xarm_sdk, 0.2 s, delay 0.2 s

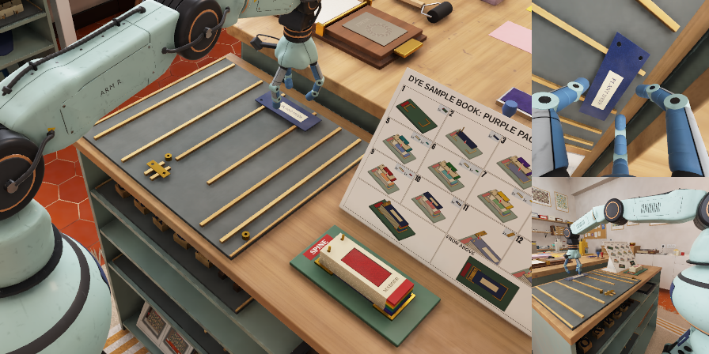R 699 86 57, 3 0 -100, 100 0 3, 69, tips 0 -58 147, 30 16 148, -30 17 148. Base. Camera -174 -639 880, 53 48 -70, 70 -72 3
arm.set_servo_cartesian([699.2, 85.6, 56.7, 178.3, -0.2, 90.2])
arm.set_gripper_position(410)
arm.move_thumb(0.0, -57.7, 146.8)
arm.move_index(30.1, 16.3, 148.2)
arm.move_middle(-30.3, 17.4, 148.0)
base.move(0.0, 0.0, 0.0)

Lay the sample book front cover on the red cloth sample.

arm.set_servo_cartesian([701.3, 86.7, 53.7, 177.8, -0.3, 90.3])
arm.set_gripper_position(413)
arm.move_thumb(0.0, -57.5, 147.0)
arm.move_index(30.3, 16.5, 148.3)
arm.move_middle(-30.5, 17.6, 148.0)
base.move(0.0, 0.1, 0.0)
